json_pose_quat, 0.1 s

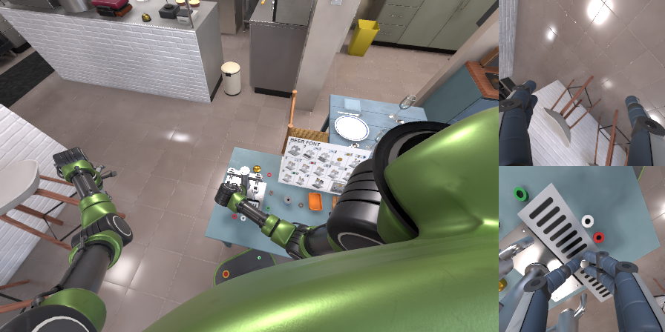R 405 -101 895, -1 5 -100, -40 91 5, 3, tips 0 -10 145, 12 10 146, -12 10 146. L 688 443 1044, 45 16 -88, -89 4 -45, 126, tips 0 75 145, 12 -74 147, -12 -74 147. Base. Head -23 60. Camera 95 -25 1819, 46 -20 -87, -40 -92 0
{"right": {"position": [0.405, -0.101, 0.895], "rotation": [0.001, 0.205, -0.978, -0.027], "gripper": 0.003, "thumb": [0.000, -0.010, 0.145], "index": [0.012, 0.010, 0.146], "middle": [-0.012, 0.010, 0.146]}, "left": {"position": [0.688, 0.443, 1.044], "rotation": [0.223, -0.685, 0.685, -0.104], "gripper": 0.126, "thumb": [0.000, 0.075, 0.145], "index": [0.012, -0.074, 0.147], "middle": [-0.012, -0.074, 0.147]}, "base": [0.000, 0.000, 0.000], "head": [-0.409, 1.047]}

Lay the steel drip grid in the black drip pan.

{"right": {"position": [0.418, -0.110, 0.864], "rotation": [0.003, 0.197, -0.980, -0.030], "gripper": 0.000, "thumb": [0.000, -0.006, 0.143], "index": [0.012, 0.006, 0.145], "middle": [-0.012, 0.006, 0.145]}, "left": {"rotation": [0.224, -0.685, 0.685, -0.104]}}
